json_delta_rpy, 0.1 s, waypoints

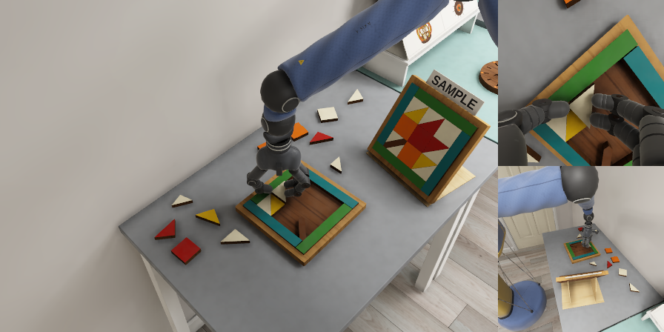R 784 -115 33, 2 0 -100, -69 -72 -1, 29, tips 0 -28 159, 15 24 160, -15 24 160. Base. Camera 203 460 1045, 52 -43 -74, -68 -73 -6

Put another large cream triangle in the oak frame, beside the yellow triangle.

{"arm": {"position": {"x": 1.6, "y": 0.5, "z": -6.0}, "grip": 0.10, "thumb": {"thumb_x": 0.0, "thumb_y": 4.7, "thumb_z": -1.5}, "index": {"index_x": 0.0, "index_y": -4.0, "index_z": -1.2}, "middle": {"middle_x": 0.0, "middle_y": -3.0, "middle_z": -1.1}}, "base": {"forward": -0.1, "left": 0.0, "turn_left": -0.1}}
